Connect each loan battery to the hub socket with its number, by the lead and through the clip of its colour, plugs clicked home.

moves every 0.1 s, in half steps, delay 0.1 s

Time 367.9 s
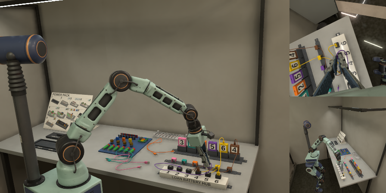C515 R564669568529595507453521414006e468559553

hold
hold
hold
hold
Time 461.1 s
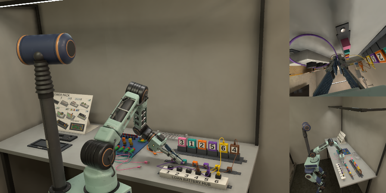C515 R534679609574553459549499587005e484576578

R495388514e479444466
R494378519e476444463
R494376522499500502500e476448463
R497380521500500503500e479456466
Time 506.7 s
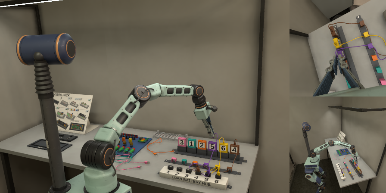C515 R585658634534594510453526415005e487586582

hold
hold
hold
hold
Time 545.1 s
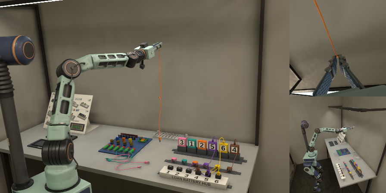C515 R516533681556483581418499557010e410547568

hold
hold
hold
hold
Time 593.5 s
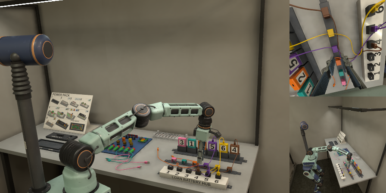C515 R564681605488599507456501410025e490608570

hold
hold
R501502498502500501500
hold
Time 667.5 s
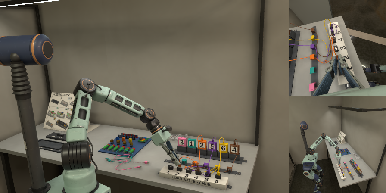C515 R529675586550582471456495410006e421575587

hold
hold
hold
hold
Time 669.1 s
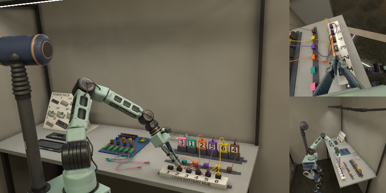C515 R529676586552581475456501410006e420573586

R500512500
R500516500
R500520500
R502524501
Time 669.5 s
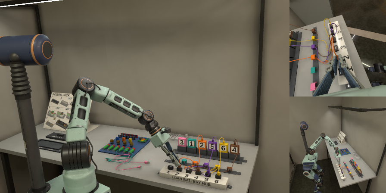C515 R529676586553581475456501410006e420574586

R503528500502502504500
R501532498
R501536498
hold
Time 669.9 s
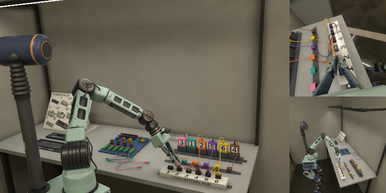C515 R529677586552581475455501411007e421574587

hold
R501520498
R501514498
R500510500500500503500
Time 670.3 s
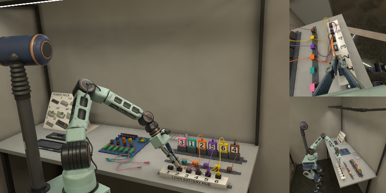C515 R529678586552581475455501411006e420574587

R500506500
R500504500
hold
hold
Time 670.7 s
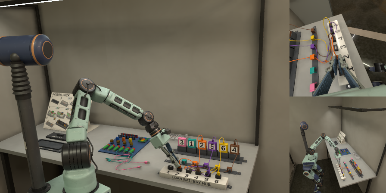C515 R529678586552581475455501411006e420574587

hold
hold
hold
hold
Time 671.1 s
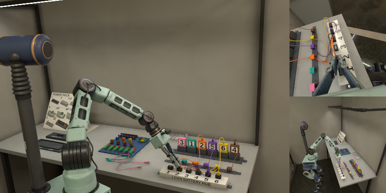C515 R529678586552581475455501411006e420574587

hold
hold
hold
hold
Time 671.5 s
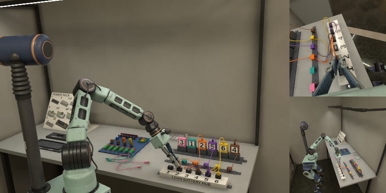C515 R529678586552582475455501411006e420574587

hold
hold
hold
hold
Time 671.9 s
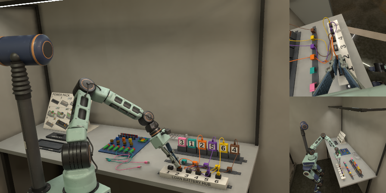C515 R529678586552582475455501411006e420574587

hold
hold
hold
hold
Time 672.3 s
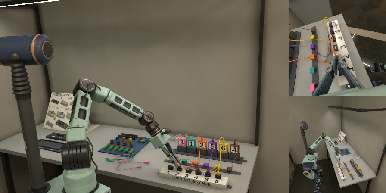C515 R529678586552582475455501411006e420574587

hold
hold
hold
hold
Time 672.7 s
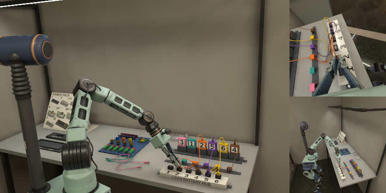C515 R529678586552582475455501411006e421574587

hold
hold
hold
hold
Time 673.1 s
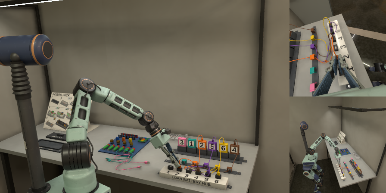C515 R529678586552582475455501411006e421574587

hold
hold
hold
hold
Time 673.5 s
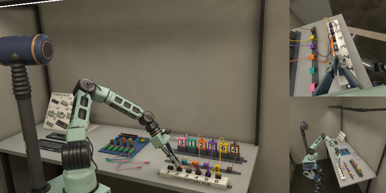C515 R529678586552582475455501411006e421574587

hold
hold
hold
hold
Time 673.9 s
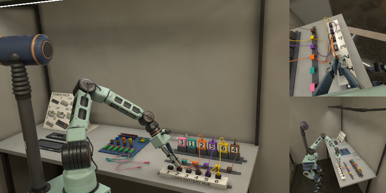C515 R529678586552582475455501411006e421574587

hold
hold
hold
hold
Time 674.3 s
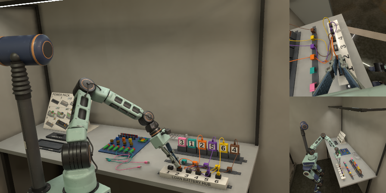C515 R529678586552582475455501411006e421574587

hold
hold
hold
hold
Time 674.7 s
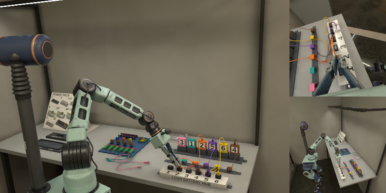C515 R529678586552582475455501411006e421574587

hold
hold
hold
hold
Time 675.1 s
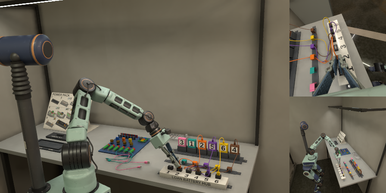C515 R529678586552582475455501411006e421574587

hold
hold
hold
hold
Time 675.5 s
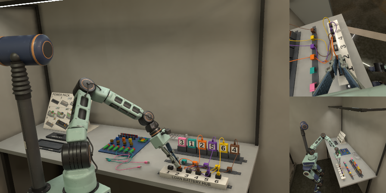C515 R529678586552582475455501411006e421574587

hold
hold
hold
hold
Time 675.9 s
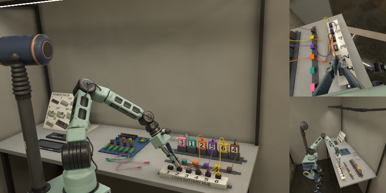C515 R529678586552582475455501411006e421574587

hold
hold
hold
hold
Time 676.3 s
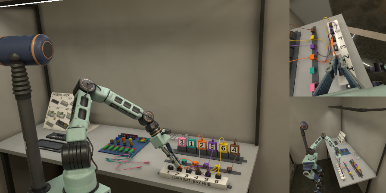C515 R529678586552582475455501411006e421574587

hold
hold
hold
hold
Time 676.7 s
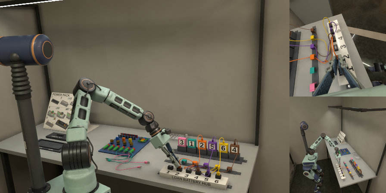C515 R529678586552582475455501411006e421574587

hold
hold
hold
hold
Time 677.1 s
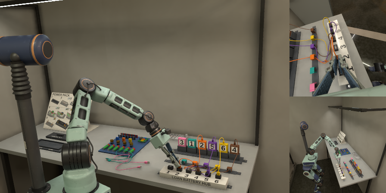C515 R529678586552582475455501411006e421574587

hold
hold
hold
hold
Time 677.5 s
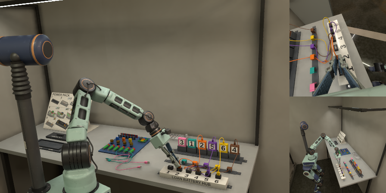C515 R529678586552582475455501411006e421574587

hold
hold
hold
hold
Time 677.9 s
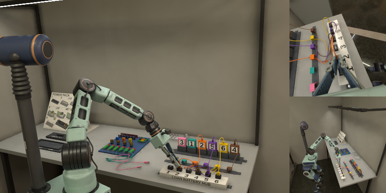C515 R529678586552582475455501411006e421574587

hold
hold
hold
hold
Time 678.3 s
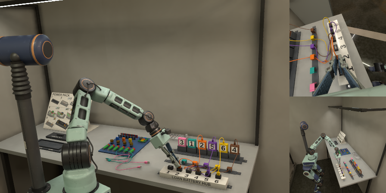C515 R529678586552582475455501411006e421574587

hold
hold
hold
hold
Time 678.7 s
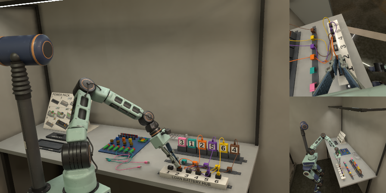C515 R529678586552582475455501411006e421574587

hold
hold
hold
hold
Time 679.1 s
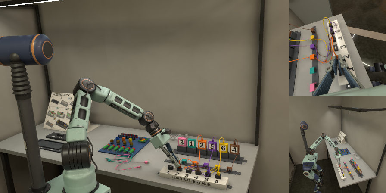C515 R529678586552582475455501411006e421574587

hold
hold
hold
hold
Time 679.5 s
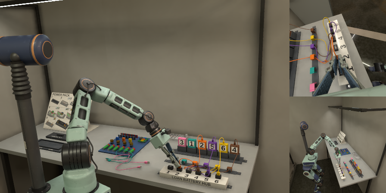C515 R529678586552582475455501411006e421574587

hold
hold
hold
hold
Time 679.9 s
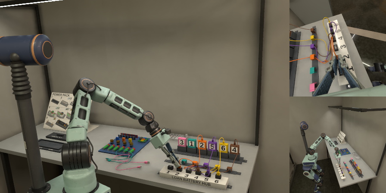C515 R529678586552582475455501411006e421574587

hold
R500504500500498500513
hold
hold
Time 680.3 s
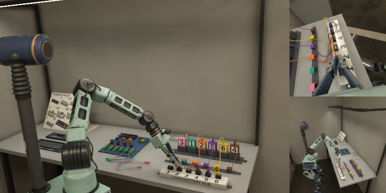C515 R529678586552582475456501410012e421574587

R500500500
R499498502
R495492503
R490484505
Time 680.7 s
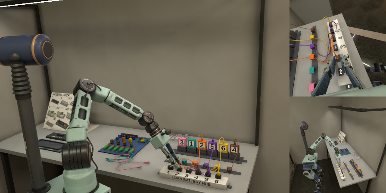C515 R529678586552582475456501410019e420573586

R482472508
R477462511500502500500
R473450513
R471444515
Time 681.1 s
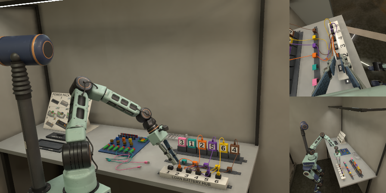C515 R524671588552582475455501411019e414570583

R469444518502500504500
R462454522504498511500
R444468533510496522500
R425484543514494533500
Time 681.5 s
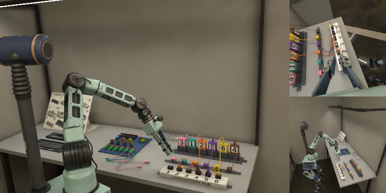C515 R516660593547585478456501410019e411561575

R418496548517494539500
R414504552518494543500e534462461
R409510553519492546500
R405510557519492548500
